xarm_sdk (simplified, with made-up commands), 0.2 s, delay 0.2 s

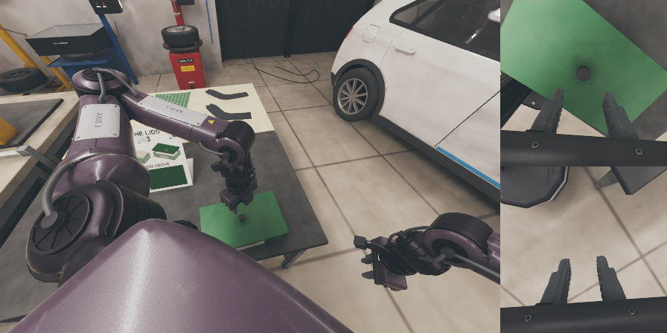R 390 -195 133, 0 0 -100, 96 28 0, 30. L 309 222 198, 0 0 -100, 99 -14 0, 46. Base. Head 36 50. Camera 118 45 722, 52 37 -77, 58 -81 0
right.set_servo_cartesian([390.4, -195.2, 133.2, -179.9, 0.0, 106.0])
right.set_gripper_position(232)
left.set_servo_cartesian([309.4, 222.5, 197.9, 179.9, 0.1, 81.7])
left.set_gripper_position(353)
base.move(0.0, 0.0, 0.0)
head.move(35.6, 50.5)

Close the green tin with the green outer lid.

finish()
